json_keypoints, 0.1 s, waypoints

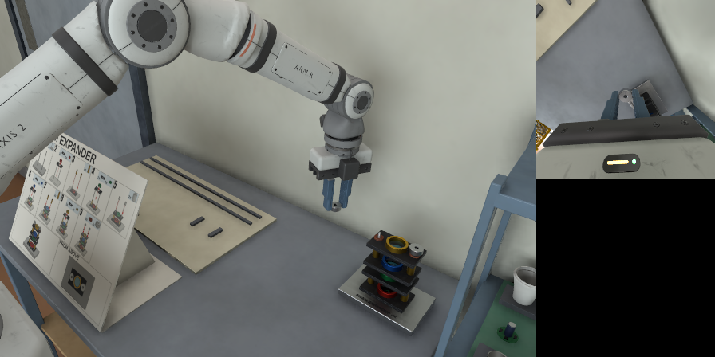R 698 -212 173, -1 1 -100, 86 -51 -1, 24. Base. Camera 93 -557 629, 65 57 -51, 66 -75 0
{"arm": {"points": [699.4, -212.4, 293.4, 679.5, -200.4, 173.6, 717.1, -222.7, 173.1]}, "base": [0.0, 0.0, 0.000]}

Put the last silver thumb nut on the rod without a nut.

{"arm": {"points": [699.2, -240.2, 305.2, 688.9, -235.6, 185.3, 707.0, -244.1, 185.1]}, "base": [-0.2, 0.1, -0.001]}
